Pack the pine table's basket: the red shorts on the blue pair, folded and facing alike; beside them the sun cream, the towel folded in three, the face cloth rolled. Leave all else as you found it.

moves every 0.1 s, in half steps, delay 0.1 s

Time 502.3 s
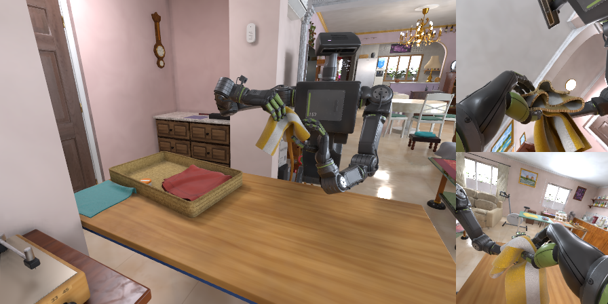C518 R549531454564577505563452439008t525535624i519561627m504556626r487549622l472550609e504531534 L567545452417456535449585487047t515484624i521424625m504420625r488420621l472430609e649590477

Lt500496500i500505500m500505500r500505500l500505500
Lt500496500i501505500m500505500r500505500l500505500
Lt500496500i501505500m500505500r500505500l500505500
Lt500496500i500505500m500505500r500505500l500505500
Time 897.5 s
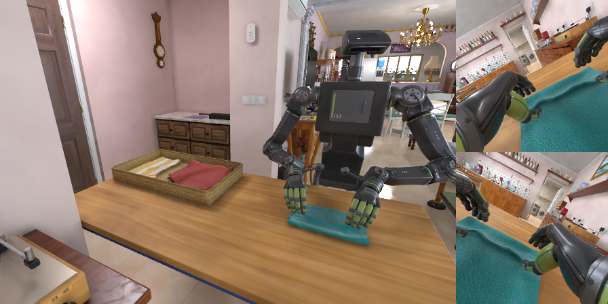C518 R569614428502582443464447423040t515519624i521574625m504574625r488575622l472577609e565594550 L602613411452582469543553573040t515481624i521426626m504426625r488425621l472423609e713586451

R504498508506500498500
L502498504502500498500
hold
hold
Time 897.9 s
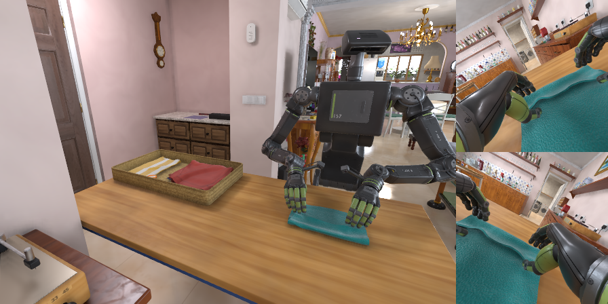C518 R570614429503584446463451421040t515519624i521574625m504574625r488575622l472577609e563593550 L603613412454584471544550574040t515481624i521426626m504426625r488425621l472423609e713585450

hold
hold
R498500498506500498500 L500498494508500496500e496486480
R496502496514500494500 L500500488518500490500
R494502494516498492500 L502500486522500488500
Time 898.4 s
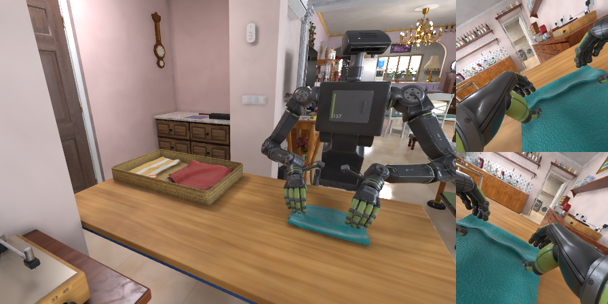C518 R569614429504586448463453420040t515519624i521574625m504574625r488575622l472577609e562593549 L603614411456586475546546576040t515481624i521426626m504426625r488425621l472423609e713584449

R494502494516498492500 L502500488524500488500
R496502496518500492500 L500498488524500488500
R496502498518500494500 L500498490522500488500
R496500496516500494500 L500498490522500488500
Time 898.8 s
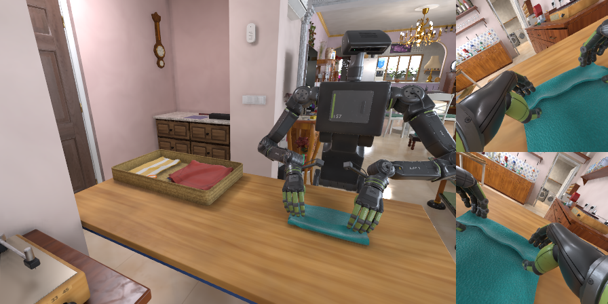C518 R568616428510591460461467414040t515519624i521574625m504574625r488575622l472577609e557589544 L603615409464593491549527583040t515481624i521426626m504426625r488425621l472423609e710579442

R498502496516500492500 L500500488522498488500
R498502496516500492500 L500500492520500488500
R498502498514500494500 L498500496520500490500
R500502498512500496500e488486480 L498500496520500490500
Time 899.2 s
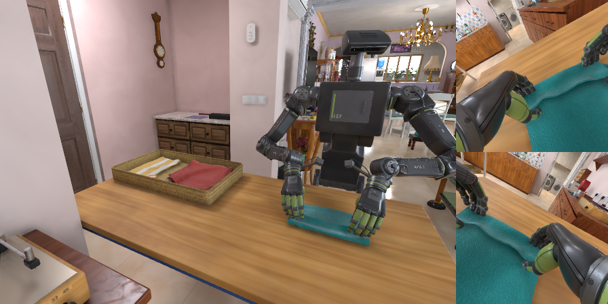C518 R567617427515595471459479411040t515519624i521574625m504574625r488575622l472577609e554586539 L603615407473596506550509586040t515481624i521426626m504426625r488425621l472423609e706574437

R500504498512500496500 L498500496518500490500
R498502498512500494500 L498502496518500490500
R500502498512500494500 L498502498516500490500
L500500500510500494500e486486488
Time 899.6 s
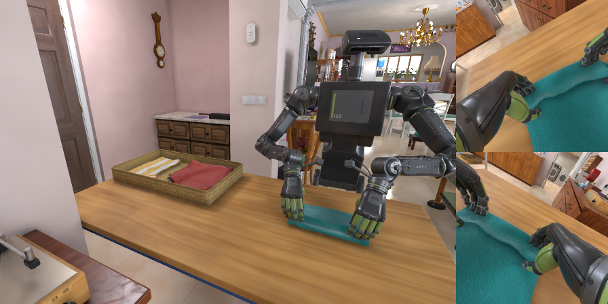C518 R567618427519596480459489410040t515519624i521574625m504574625r488575622l472577609e552584534 L603616406480596519550493586040t515481624i521426626m504426625r488425621l472423609e701571434

L502498500
hold
Lr500500501
hold
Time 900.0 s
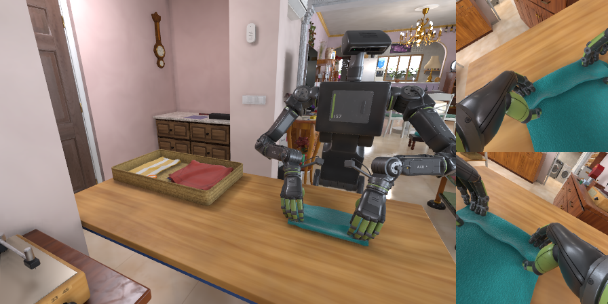C518 R567618427520596482459491409040t515519624i521574625m504574625r488575622l472577609e552584533 L603616406482596522550490586040t515481624i521426626m504426625r488425621l472423609e700569433

hold
L502500500
hold
L502500500r500500499
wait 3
R500498500502500498500t500505500i500490500m500490500r500494500l501494500 L500498502500500498500t500490500i500506500m500510500r500510501l500505500
L498498500
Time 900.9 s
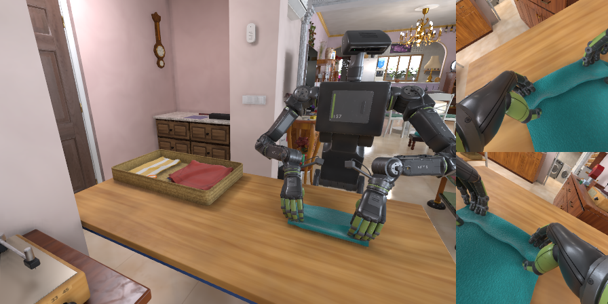C518 R567618427520596482459491409040t515519624i521574625m504574625r488575622l472577609e552584533 L603617406482596522550490586040t515481624i521426626m504426625r488426621l472424609e700569433

R500498496t500505500i500495500m500495500l500494500 L498500498t500495500i500506500m500505500r500504500l500505500
R500500496498500502500t500505500i500497500m500497500r500494500l500495500 L498500496496502502500t500499500r500504500l501506500
R500500496494500502500t500504500l500496500 L498500498490502504500t500495499i500504499m500501500r500505500l501509500
R500498498494500502500t500505500 L500500500488500506500t501489497i500506498m500503499
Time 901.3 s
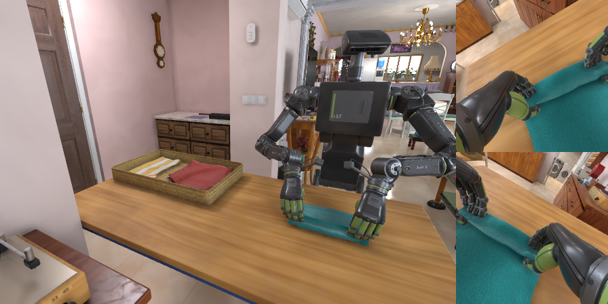C518 R567618426520596481459491409025t515526625i521566625m504565625r488567622l472569609e552583532 L602617405482596520551492586025t515473624i521433626m504434625r488435622l472431609e699569433

R500498498494500502500t500505499i500497500m500498500r500493500l500493500 L502502500486498508500t501486496i499508498m500505499
R500498498494500502500t501510497i500494498m500497499r500493500l500493500 L502502500488500508500r500502500l500502500
Rt501510497i500493498m500496499r500493500l500494500 L500500500492500506500r500502500
Rt500505499i500496499l500497500 Lt500499500m500502500r500502500l500502500
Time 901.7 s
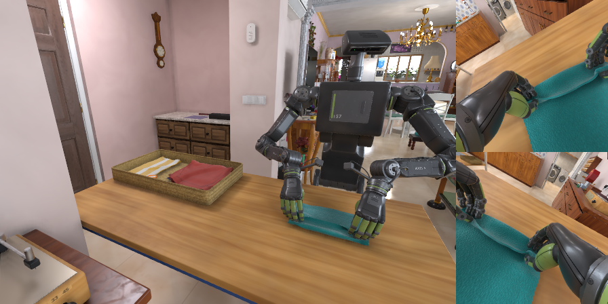C518 R567618425519596477459487410013t516534623i521560624m504562625r488560622l472562609e552584533 L602617404477597511551502586005t516460621i520441624m504438624r488440622l473437609e701571434

Rt500499500i500500501m500499500 L500498502t499502501r500502500l500502500
Rt500497501l500498500 Lt499505502i501498501m500500501
Rt500497501r500498499 Lt499505502r500502500l500502500
Rt500497501 Lt500505502
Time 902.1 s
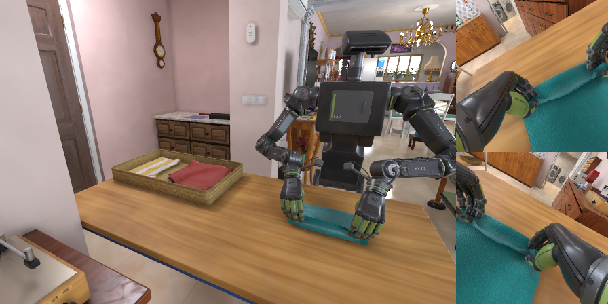C518 R567618425519596477459487410011t516534623i521559625m504560624r488558622l472559609e552584533 L602617404477597510551503586008t516462622i521440624m504439625r488441622l473440609e702572435

Rl500499500
Ri500501500m500500501 L500498504t500503501i500499501r500502500l500501500
hold
hold
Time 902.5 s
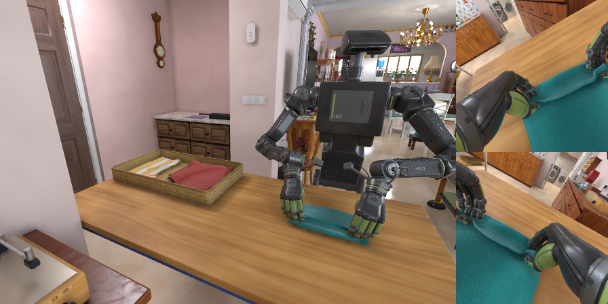C518 R567618425519596477459487410013t515532623i521560625m504560625r488557621l472558609e552584533 L602617405477597511551503586013t515466624i521439625m504439625r488443622l473441609e702572435

Rt500499501 L502498502l500501500
hold
R502496504498500502500t500499500i500501500m500501500l500501500 L502496504498500502500t500501500r499500500l500499500
R504490508494500504500t500498500i500503500m500503500r499504500l500505501 L504492506492500504500t500503501i500497500m500497501r500495500l500495500
R506486510492500504500t500496500i500506500m500506500r500509500l500508500 L506488508488500506500t500506501i500495500m500494501r500492499l499490500
R506486510492500504500t500496500i500506500m500506500l500508500 L508486510488500508500i500495500m500494500r500490500l500490500
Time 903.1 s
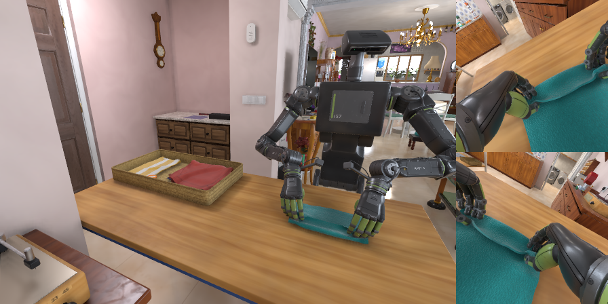C518 R567618425517595476459484410016t515531624i521561625m504561625r488557621l472559609e552585534 L602617405475597508551506586015t515468624i521438625m504439625r487442622l472440609e703572435

R506482512494500502500r500508500l500508500 L508482514490500506500t500504500r500493500
R508476516498500500500r500504500 L508476518492500504500
R510470518502500498500 L508472522496500504500i500499500
R512468518504500498500 L508470524496500502500
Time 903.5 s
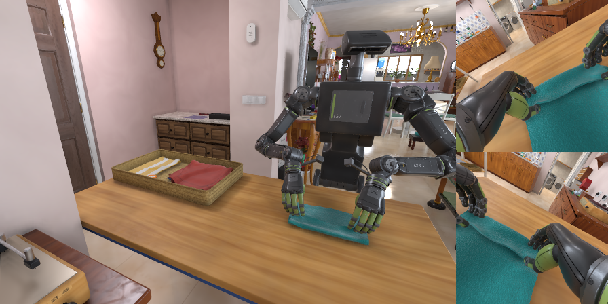C518 R568614428516595472459480411025t515527624i521567625m504567625r488567621l472569609e552585538 L603613408471596501550515585025t515473625i521433625m504433625r488433622l472431609e706574437

R516476524504500498500 L512478530
R520494532504500500500 L514494540
R524506540504500500500 L516504546502500500500
R524508542504500498500 L518508548504500500500e516506508
